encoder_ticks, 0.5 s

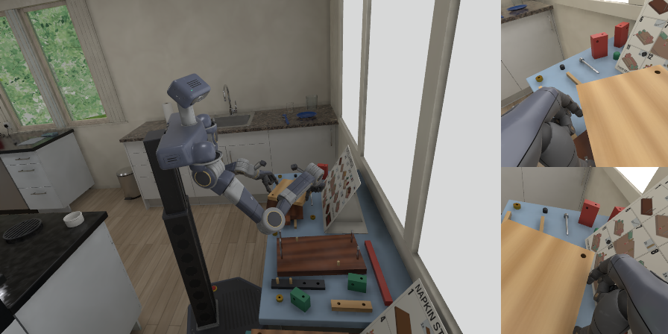R joints 27 51 -60 75 68 -69 -9, 537 -23 117, -23 23 -95, 70 72 0, 42, tips 6 9 124, 12 88 125, 6 44 73, -10 40 65, -21 39 59. L joints 76 15 -125 125 -31 -99 106, 390 104 115, 39 -28 -88, -59 -81 0, 42, tips 4 -9 124, 12 -89 125, 6 -43 72, -10 -40 64, -21 -39 58. Torso joints 660. Base. Camera 144 -1184 887, 9 90 -43, 98 -16 -13
2350,2626,1365,2899,2824,1262,1942,42,6,9,124,12,88,125,6,44,73,-10,40,65,-21,39,59,2910,2219,626,3466,1690,925,3250,42,4,-9,124,12,-89,125,6,-43,72,-10,-40,64,-21,-39,58,660,0,0,2048

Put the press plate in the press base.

2346,2620,1361,2906,2835,1258,1939,42,15,7,124,15,85,125,6,44,73,-10,41,65,-21,39,59,2909,2219,627,3466,1694,943,3252,42,16,-7,125,16,-85,126,6,-43,72,-10,-40,64,-21,-39,58,660,-1,0,1887
